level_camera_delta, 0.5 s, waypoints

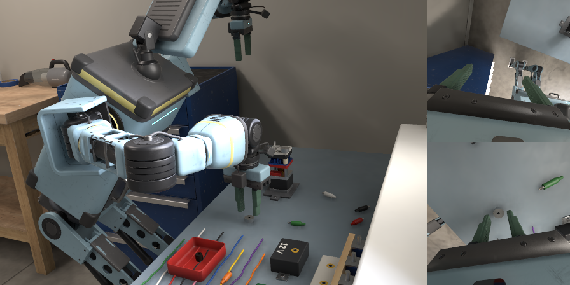R 42 560 1075, 0 100 0, 80 0 -60, 36. L 84 257 1657, 0 100 0, -33 0 -94, 110. Base. Camera 599, -3 33 94, 100 9 0

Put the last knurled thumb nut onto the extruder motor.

R500522501500500500500 B500500500
